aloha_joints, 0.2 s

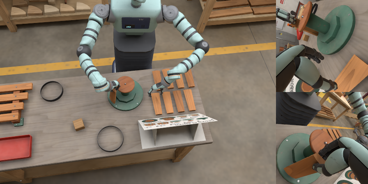R joints 83 38 -46 56 155 -134 -38, 560 -146 1001, 2 -3 -100, -60 80 -4, 11, tips 13 25 104, 19 49 105, 4 49 105. L joints 69 57 -58 96 107 -60 -26, 557 128 920, 28 3 -96, -10 99 0, 61, tips 13 -2 105, 18 -76 106, 4 -76 105. Torso joints 226. Base. Camera 1271 -78 2381, -45 5 -89, 3 100 4
[1.211, 1.002, -1.019, 1.678, 1.860, -1.048, -0.452, 0.76, 0.013, -0.002, 0.105, 0.018, -0.076, 0.106, 0.004, -0.076, 0.105, 1.452, 0.668, -0.796, 0.976, 2.713, -2.332, -0.669, 0.13, 0.013, 0.025, 0.104, 0.019, 0.049, 0.105, 0.004, 0.049, 0.105, 0.226, 0.000, 0.000, 0.000]

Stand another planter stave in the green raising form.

[1.251, 0.940, -1.032, 1.493, 2.080, -1.185, -0.505, 0.76, 0.013, -0.002, 0.105, 0.018, -0.076, 0.106, 0.004, -0.076, 0.105, 1.452, 0.668, -0.796, 0.977, 2.714, -2.332, -0.668, 0.00, 0.015, 0.041, 0.099, 0.018, 0.039, 0.101, 0.004, 0.042, 0.103, 0.226, 0.000, 0.000, 0.000]
